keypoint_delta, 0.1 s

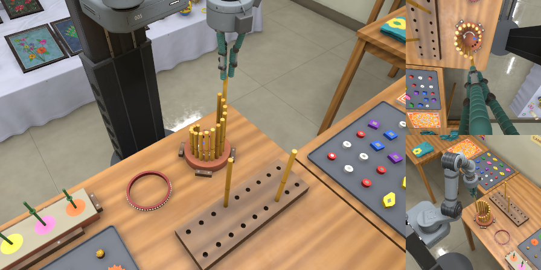R 57 481 636, 1 100 -2, -100 1 6, 11. Base. Camera 752, 0 75 66, 100 1 0

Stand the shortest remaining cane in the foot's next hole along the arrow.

R476507488496500504504500504 B500500500
